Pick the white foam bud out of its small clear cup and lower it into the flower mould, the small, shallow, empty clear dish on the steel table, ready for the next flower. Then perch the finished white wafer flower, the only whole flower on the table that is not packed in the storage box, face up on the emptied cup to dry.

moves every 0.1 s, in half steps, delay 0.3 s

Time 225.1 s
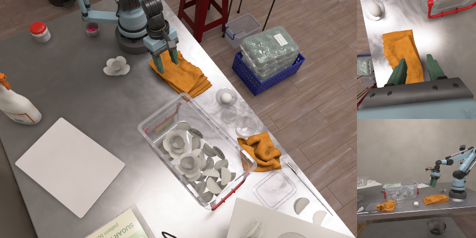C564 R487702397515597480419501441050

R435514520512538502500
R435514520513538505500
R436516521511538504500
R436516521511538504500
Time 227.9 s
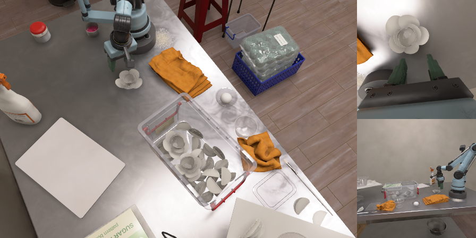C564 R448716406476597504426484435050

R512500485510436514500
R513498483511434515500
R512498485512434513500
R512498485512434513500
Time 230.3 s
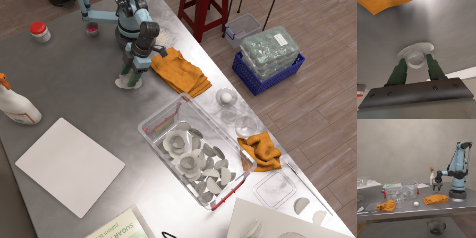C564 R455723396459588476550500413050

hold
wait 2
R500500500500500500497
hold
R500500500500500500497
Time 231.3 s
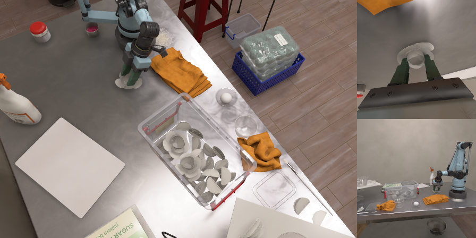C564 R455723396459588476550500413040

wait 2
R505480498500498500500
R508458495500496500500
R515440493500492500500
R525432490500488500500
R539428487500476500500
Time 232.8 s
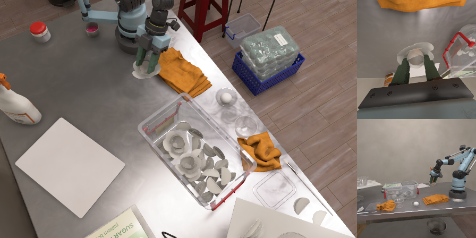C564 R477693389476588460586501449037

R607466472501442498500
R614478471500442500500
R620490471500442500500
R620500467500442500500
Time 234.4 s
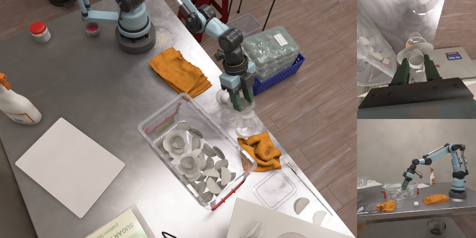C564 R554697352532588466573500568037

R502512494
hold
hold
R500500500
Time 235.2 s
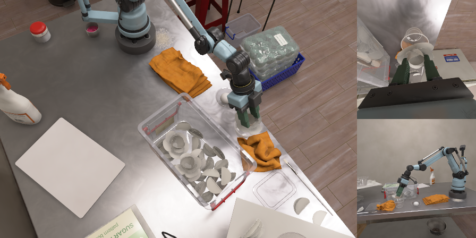C564 R558706347532588466572500569037

R500522500
R500518500
R500516500
hold
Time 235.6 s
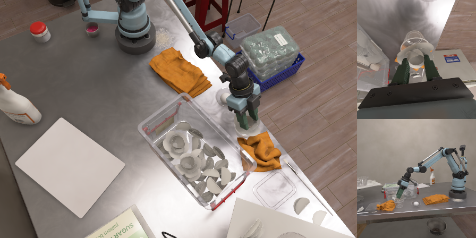C564 R558710347532588466572500569037

hold
hold
R500500500500500500513
hold
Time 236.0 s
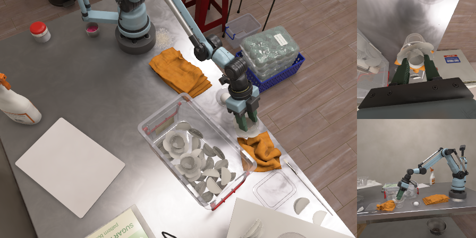C564 R558712347532588466572500569037

hold
hold
hold
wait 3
R499478502
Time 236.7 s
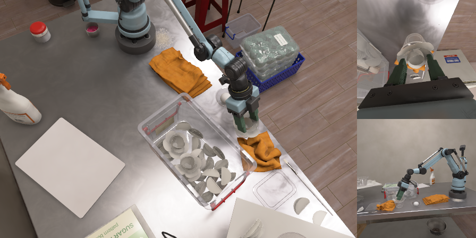C564 R558712347532588466572500569050

R499456504
R493438508
R489432513
R483428517
R481428521
R483442517
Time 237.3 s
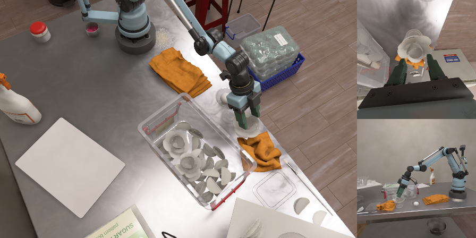C564 R557704348532588466572500569050

R487460512
R493480506
hold
hold
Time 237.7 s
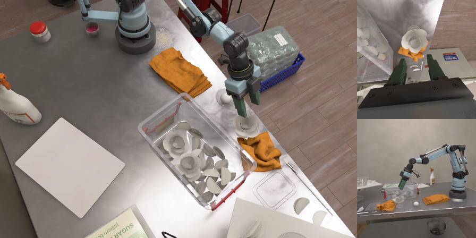C564 R554691352532588466572500569050

R500500500
hold
hold
hold
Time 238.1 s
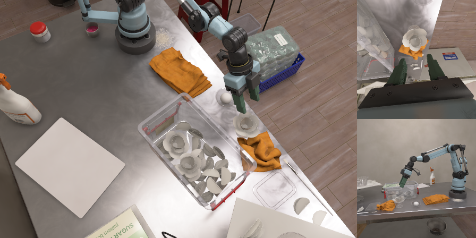C564 R553689352532588466572500569050

hold
hold
hold
hold
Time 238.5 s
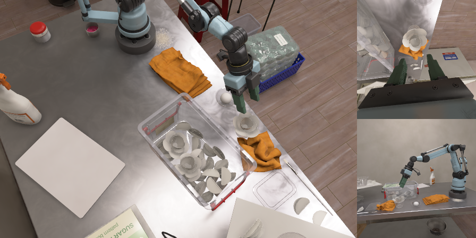C564 R553689352532588466572500569050

hold
hold
hold
hold
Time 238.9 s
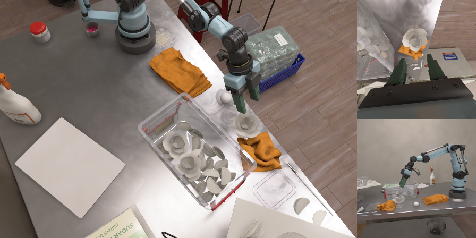C564 R553689352532588466572500569050

done
